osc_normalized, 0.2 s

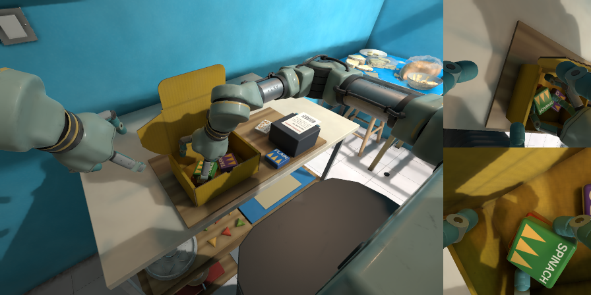R 494 47 68, 36 21 -91, -78 -46 -42, 78, tips 0 -51 147, 36 27 146, -36 28 146. L 492 221 208, 47 -33 -82, 67 -46 57, 86, tips 0 51 147, 44 -25 147, -44 -25 147. Base. Camera 110 213 503, 62 -40 -67, -56 -83 -3

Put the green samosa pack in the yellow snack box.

[-0.025, -0.011, 0.147, 0.000, 0.001, -0.014, -0.18, 0.000, 0.000, 0.000, 0.023, -0.001, 0.003, -0.026, -0.004, 0.003, 0.000, 0.000, 0.000, 0.000, 0.000, 0.000, -0.21, 0.000, 0.000, 0.000, 0.000, 0.000, 0.000, 0.000, 0.000, 0.000, 0.000, 0.000, 0.000]
